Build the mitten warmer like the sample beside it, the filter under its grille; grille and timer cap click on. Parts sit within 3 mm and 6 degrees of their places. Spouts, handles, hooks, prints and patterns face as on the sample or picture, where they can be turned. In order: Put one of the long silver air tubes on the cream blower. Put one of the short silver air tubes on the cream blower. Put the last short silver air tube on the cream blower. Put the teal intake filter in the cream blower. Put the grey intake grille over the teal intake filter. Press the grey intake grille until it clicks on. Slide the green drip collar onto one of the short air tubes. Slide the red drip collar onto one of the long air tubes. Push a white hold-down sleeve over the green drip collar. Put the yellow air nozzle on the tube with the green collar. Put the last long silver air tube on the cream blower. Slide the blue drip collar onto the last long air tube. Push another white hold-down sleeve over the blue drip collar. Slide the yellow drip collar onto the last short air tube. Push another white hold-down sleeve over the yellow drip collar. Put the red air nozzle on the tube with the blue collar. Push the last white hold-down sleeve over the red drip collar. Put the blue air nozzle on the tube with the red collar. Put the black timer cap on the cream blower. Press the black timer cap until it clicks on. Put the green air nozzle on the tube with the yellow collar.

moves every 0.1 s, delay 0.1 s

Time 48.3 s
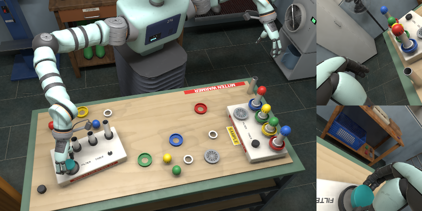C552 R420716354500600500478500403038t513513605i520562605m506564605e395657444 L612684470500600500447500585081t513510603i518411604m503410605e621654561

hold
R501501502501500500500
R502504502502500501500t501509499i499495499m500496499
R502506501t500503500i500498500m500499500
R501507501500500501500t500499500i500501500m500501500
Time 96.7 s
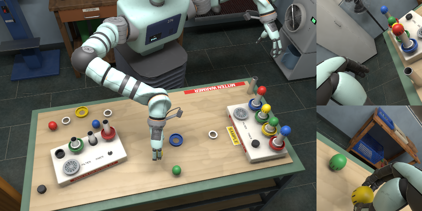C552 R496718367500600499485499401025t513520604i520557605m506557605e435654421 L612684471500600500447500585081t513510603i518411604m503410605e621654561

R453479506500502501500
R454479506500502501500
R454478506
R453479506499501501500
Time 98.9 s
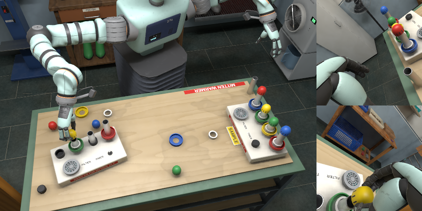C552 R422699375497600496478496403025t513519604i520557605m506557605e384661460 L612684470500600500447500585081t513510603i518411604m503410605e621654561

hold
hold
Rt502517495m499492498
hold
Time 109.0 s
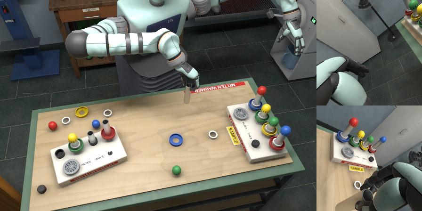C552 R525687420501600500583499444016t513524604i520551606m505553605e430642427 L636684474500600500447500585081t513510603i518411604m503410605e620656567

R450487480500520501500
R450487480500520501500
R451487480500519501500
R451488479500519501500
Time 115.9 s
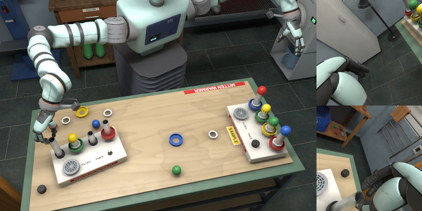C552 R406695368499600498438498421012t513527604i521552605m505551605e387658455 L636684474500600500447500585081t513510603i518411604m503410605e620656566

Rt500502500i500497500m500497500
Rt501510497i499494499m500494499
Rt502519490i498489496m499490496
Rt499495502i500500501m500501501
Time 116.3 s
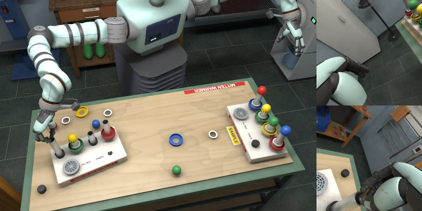C552 R406695368499600498438498421000t514537602i519547604m505546603e387658455 L636684474500600500447500585081t513510603i518411604m503410605e620656566

Rt499496502i501501501m500502501
R500499501t499490504i501502501m501504503
R500502501
R500506501
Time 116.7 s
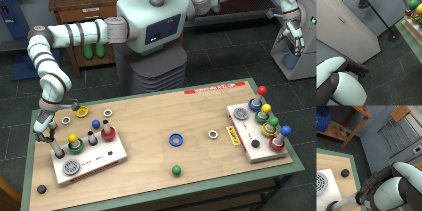C552 R406695368499600498438498421002t513533603i520548605m505547605e387658454 L636684474500600500447500585081t513510603i518411604m503410605e620656566

R500509502m500501500
R500512502
R499514500e500504498
R499513500m501506504
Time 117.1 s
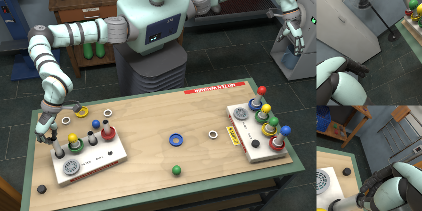C552 R407698368498600498438497421003t512530604i520549605m505544602e387658455 L636684474500600500447500585081t513510603i518411604m503410605e620656566

R499509500m501508505
Rm501510507
R499508500m501511508
Rm502513509
R499506500m502514510
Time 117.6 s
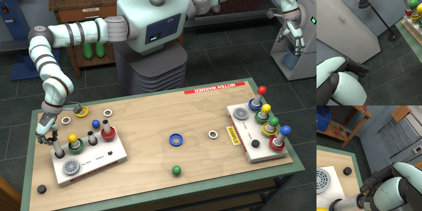C552 R407699368498600498438497421003t512530604i520549605m505542600e387659454 L637684474500600500447500585081t513510603i518411604m503410605e621656566

R499498500m502516510
R498490500m502517510
R498488500500501500500m501514506
R499487502498502500500t500497500i500502500m500506501
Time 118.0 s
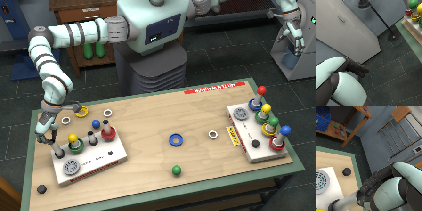C552 R407697368499600498438498421008t512531604i520549605m506554609e387659454 L637684474500600500447500585081t513510603i518411604m503410605e621656566

R502488506496504501500t500491500i500508500m499500496
R503492508496505501500t500486500i500513500m499503495
R503500506497504501500m499503496
R502507503498503501500
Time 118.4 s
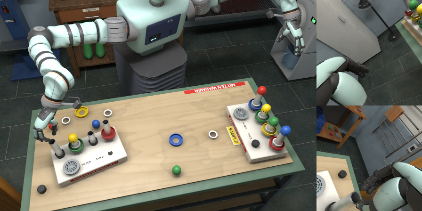C552 R407693369497600494434494425022t512523604i520556605m506559607e387659455 L636684474500600500447500585081t513510603i518411604m503410605e620656567

hold
hold
R500499502
hold
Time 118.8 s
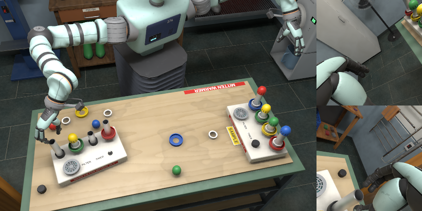C552 R408695370496600493432492427033t512516604i520562605m505562605e387659455 L636684474500600500447500585081t513510603i518411604m503410605e620656566

hold
R499500499501500499500
R498501497503500498500
R497501496504500497500
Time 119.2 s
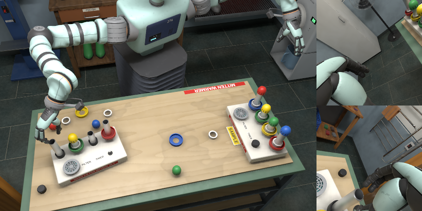C552 R408695370497600493432493427033t512516604i520562605m505562605e387659455 L636684474500600500447500585081t513510603i518411604m503410605e620656566

R497502496505500497500
R497505497504500498500
R498508499502500499500t501503500i500498500m500497500
R499510500501500499500t501505500i500496500m500495500
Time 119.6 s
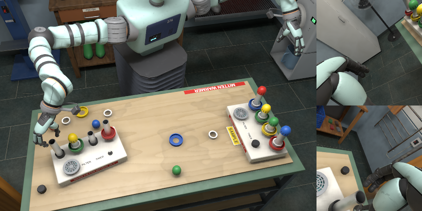C552 R406698368501600500432501427033t512516604i520562605m505562605e388658453 L636684474500600500447500585081t513510603i518411604m503410605e620656566

R500510501i500496500m500495500
R500506502500500500500t500504500i500496500m500495500
Rt500504500i500496500m500495500
R500498501i500496500m500495500
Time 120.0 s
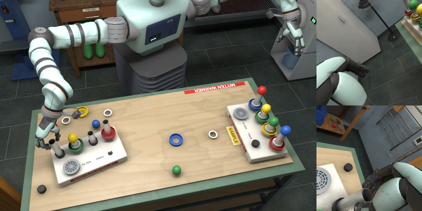C552 R406702368501600501432502427024t513521604i520558605m505557605e389658453 L636684474500600500447500585081t513510603i518411604m503410605e620656566

Rt500504500i500496500m500495500
Rt500499500i500496500m500499499
Rt500503499i500499500m500498499
Rt501511497i499497499m500495498
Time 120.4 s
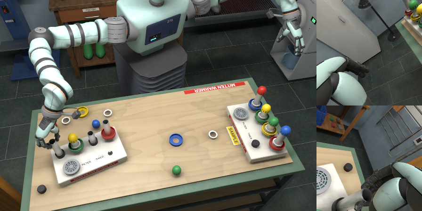C552 R406702367501600501432502427020t513522605i520554605m505553606e389658453 L636684474500600500447500585081t513510603i518411604m503410605e620656566

R501498502499500501500t502518495i499494498m500492497
R501498503498500502500t502518494i499493497m499491496
Ri499492497m499490496
hold
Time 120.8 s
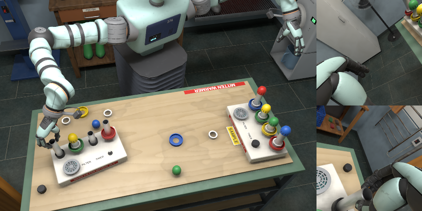C552 R406702368500600500432500427016t513525604i520554605m505553605e388658453 L636684474500600500447500585081t513510603i518411604m503410605e620656566

Rt501516495
hold
Rt501519493i498490497m500489495
R500501502500500501500t502524491i498488496m500487494
R500504502t502525490
R500504501i498488496
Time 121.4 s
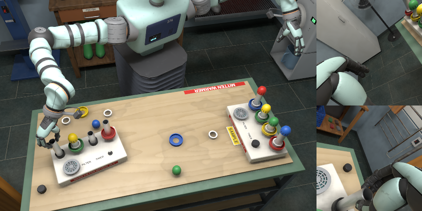C552 R406702368499600500432499427016t513525604i520553605m505552605e388658453 L636684474500600500447500585081t513510603i518411604m503410605e620656567

hold
hold
Rt502519493i498491497m499490496
Rt501507498i500497499m500496499
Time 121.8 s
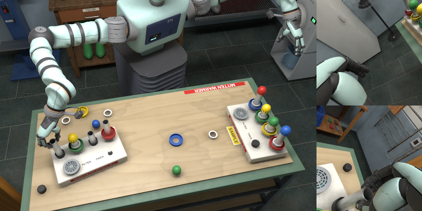C552 R407703368499600499432498427016t513525604i520553605m506553605e388658453 L636684474500600500447500585081t513510603i518411604m503410605e620656566

R499503501t500499500i500501500m500501500
Rt500499500i500501500
Rt500499500i500502500m500502500
Rt500499500i500502500m500502500
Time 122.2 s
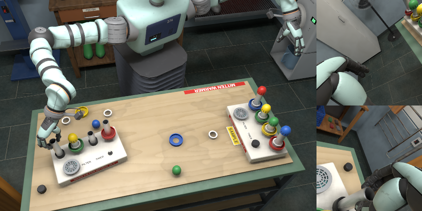C552 R407704368499600500432499427020t513522604i520555605m505554605e388658453 L636684474500600500447500585081t513510603i518411604m503410605e621656566

Rt500499500i500502500m500503500
Ri500501500m500502500
R500497501t500498500i500501500m500502500
R500491501t500496500i500505500m500505500
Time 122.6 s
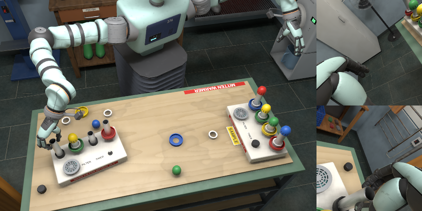C552 R406704368499600500432499427023t513521604i520557605m505557605e388658453 L636684474500600500447500585081t513510603i518411604m503410605e620656566

R501482501t500496500m500505500
R508474503500499500500
R518470505500497500500t500498500i500502500m500502500
R532475507500494500500t500493500i500507500m500507500
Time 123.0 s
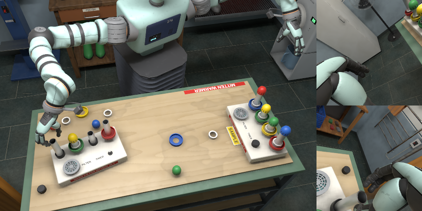C552 R409695369499600500433499426032t512517604i520561605m505562605e389658453 L636684474500600500447500585081t513510603i518411604m503410605e620656566

R543483508500492500500t500487501i500512501m500512500
R549492509500490500500t500485501i500515501m500515500
R550499510500489500500t500489500
R550503511501488499500
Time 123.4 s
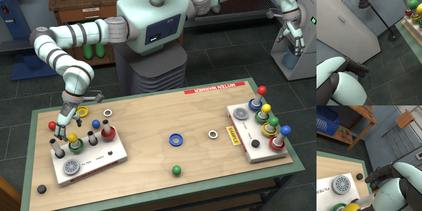C552 R429690372499600499444499417058t512504605i520575606m506575606e392655449 L636684474500600500447500585081t513510603i518411604m503410605e620656566

R549506511501488499500
R549509510500488499500e517491485
R549510510500487499500
R548510510500486499500
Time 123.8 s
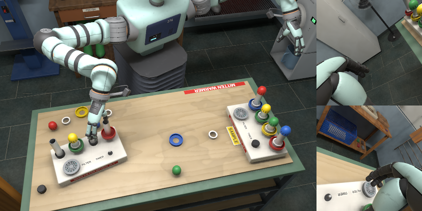C552 R451693376499600499460499408064t512501605i520578606m506578605e398653443 L636684474500600500447500585081t513510603i518411604m503410605e620656567

R547512510501487499500
R547512509500487499500
R547514509500487499500
R548514510500487499500e529494483
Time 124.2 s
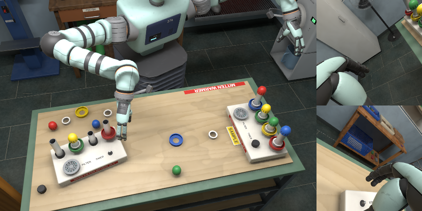C552 R473700380499600500480500402065t512501605i520578606m506578605e407650436 L636684474500600500447500585081t513510603i518411604m503410605e620656567

R547514510500487499500
R547515509500487499500
R546517509500488499500
R545519509500488499500
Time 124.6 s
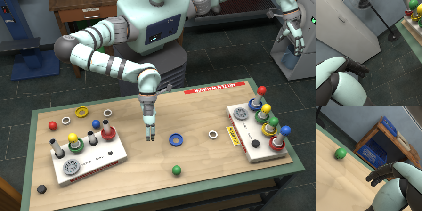C552 R494707384500600500499500400065t512501605i520578606m506578605e421648428 L636684474500600500447500585081t513510603i518411604m503410605e620656567

R543521509500489499500
R538525508500490499500
R530527506500491499500
R518524504500494499500
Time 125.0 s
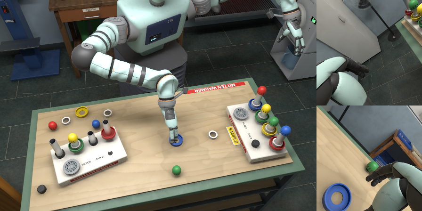C552 R513718388500600501516501401065t512501605i520578606m506578605e436652422 L637684474500600500447500585081t513510603i518411604m503410605e620656567

R507518501500497499500
R501509501500498500500
hold
hold
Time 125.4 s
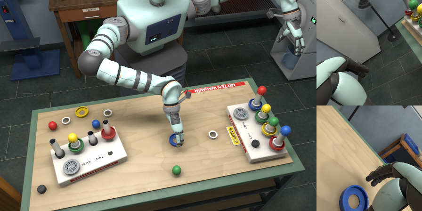C552 R517725389500600501521501402065t512501605i520578606m506578605e441656419 L636684474500600500447500585081t513510603i518411604m503410605e620656567

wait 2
R498499500
R498499499
R498499500
hold
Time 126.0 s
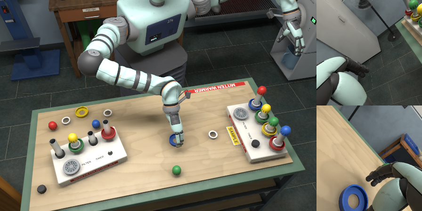C552 R516725388500600501521501402065t512501605i520578606m506578605e440656419 L636684474500600500447500585081t513510603i518411604m503410605e620656567

hold
R499504501499500499500e505501499
R500509502t500503500m500497500
R500510502t500505500i500498499m500495500
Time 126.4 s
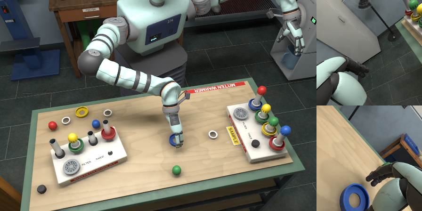C552 R516727388500600500521500402064t512501605i520578606m506578605e440656419 L636684474500600500447500585081t513510603i518411604m503410605e620656567

R499509501
R499505501t500505500i500497500m500495500
Rt500504500i500495500m500495500
Rt500504500i500494500m500495500
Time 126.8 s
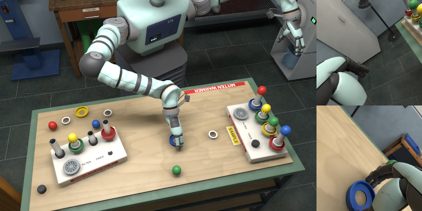C552 R516731389501600500521500402055t512506605i520575605m505572605e441658419 L636684474500600500447500585081t513510603i518411604m503410605e620656567

Rt500499500m500500499
Ri500495500m500501500
Rt500503500i500499500m500498500
R498497500t501510500i499497500m500495500
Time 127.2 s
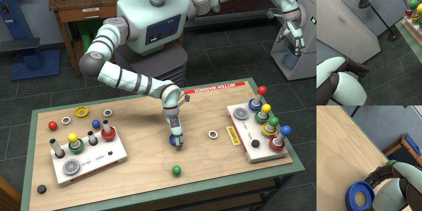C552 R517731389501600500521500402053t512505604i520570605m505572605e441658419 L636684474500600500447500585081t513510603i518411604m503410605e620656567

R498490500t501516499i499495500m500493499
R496480500i499494500m500493499
R488468499500502500500t501515499i500493500m500492499
R479460498500504500500
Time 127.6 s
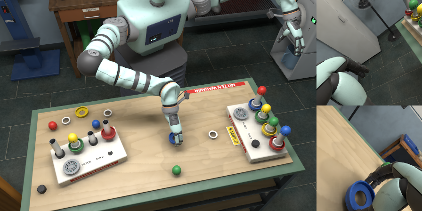C552 R515725388501600500521500402050t513508605i520570605m505570605e440656420 L636684474500600500447500585081t513510603i518411604m503410605e620656567

R469460496500505500500
R460465493500506501500
R453471492500506501500
R450475491500507500500
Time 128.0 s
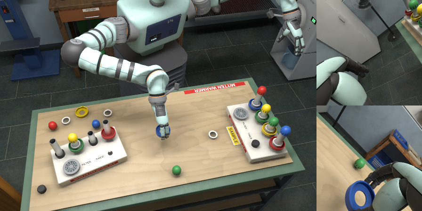C552 R500708386501600499513499401049t513508605i521570606m505570605e427650425 L636684474500600500447500585081t513510603i518411604m503410605e620656567

R449478491501507500500
R449481491501507501500
R448482491500508501500
R448483491500508501500
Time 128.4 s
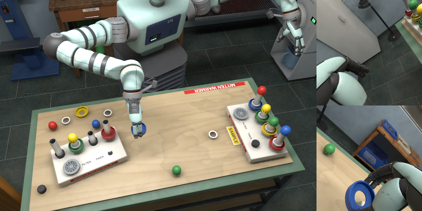C552 R478699381501600500502500400049t513508605i521570606m505570605e409650434 L636684474500600500447500585081t513510603i518411604m503410605e620656567

R448485492500508501500
R448486491500508501500
R448487491500508500500
R447488491500507500500
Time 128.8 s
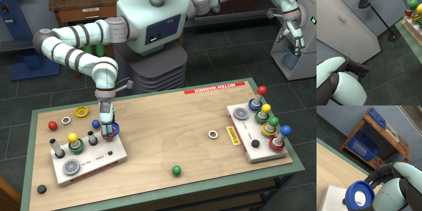C552 R455693377501600500490500401049t513508605i521570606m505570605e397654444 L636684474500600500447500585081t513510603i518411604m503410605e620656567

R447489491500507501500
R447490491499507501500
R447493492499507501500
R448495492500507501500e491507511
